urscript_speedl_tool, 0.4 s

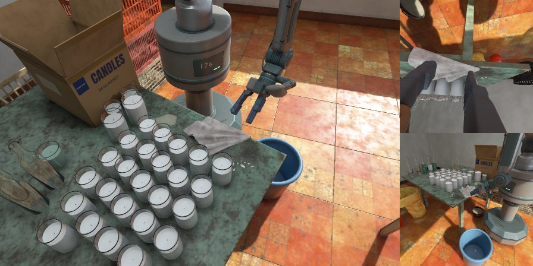R 138 680 596, -46 64 -61, 70 -16 -69, 60. Camera 1305, -5 78 62, 100 6 0

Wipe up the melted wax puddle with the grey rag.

speedl(in_tool([-0.184, -0.080, 0.089, 0.59, -0.18, 0.42]), a=5)
rq_move(84)
